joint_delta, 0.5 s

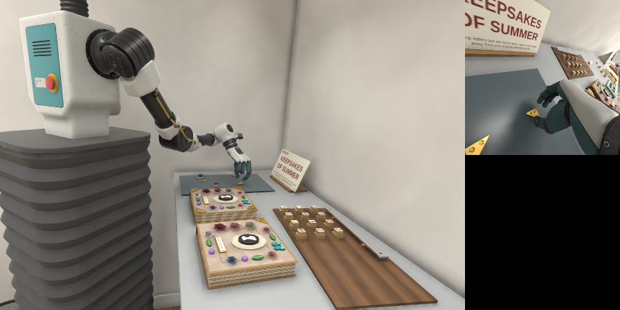R joints 37 -6 50 -40 -97 104, 532 -284 46, 0 0 -100, -21 -98 0, 26, tips 15 27 125, 24 68 125, 6 67 126, -10 40 66, -21 39 59. Torso joints 462. Base. Camera -454 -734 398, 87 44 -23, 46 -88 5

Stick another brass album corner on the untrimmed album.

R500501457504534527500t500500500i499500500m500500500l501500500 B500500500
